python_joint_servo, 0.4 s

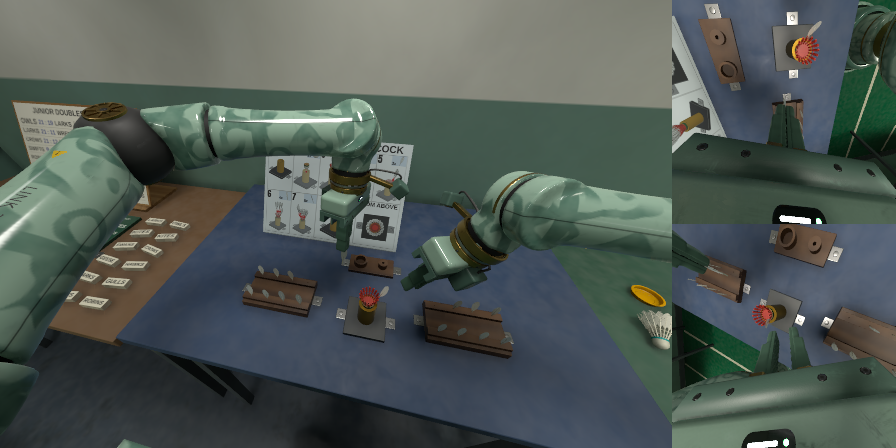R joints 104 43 -95 123 114 -74 69, 415 -73 1008, 7 41 -91, 52 -79 -31, 16. L joints 109 19 -97 89 146 -112 -2, 467 65 1026, -18 3 -98, -94 29 18, 0. Torso joints 309. Base. Camera 160 17 1352, 73 15 -66, 20 -98 0
right.servo_j([1.823, 0.758, -1.659, 2.149, 1.989, -1.286, 1.205])
right.gripper.move(0.016)
left.servo_j([1.904, 0.333, -1.695, 1.546, 2.549, -1.963, -0.030])
left.gripper.move(0.000)
torso.move(0.309)
base.move(0.000, 0.000, 0.000)

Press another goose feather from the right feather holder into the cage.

right.servo_j([1.735, 0.873, -1.597, 2.123, 2.029, -1.309, 0.746])
left.servo_j([1.916, -0.002, -1.727, 1.223, 2.753, -2.143, -0.106])
